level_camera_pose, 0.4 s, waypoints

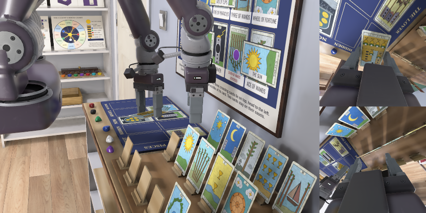R 91 280 763, 4 98 18, -1 18 -98, 73. L -26 374 992, 5 99 -14, 68 -14 -72, 70. Base. Camera 481, 1 34 94, 100 -2 0
R523570441504598518499518402073 L494593498505599486568486428070 B500500500

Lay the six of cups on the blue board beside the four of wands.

R529577426506600502531500405073 L493603497500600500533500406068
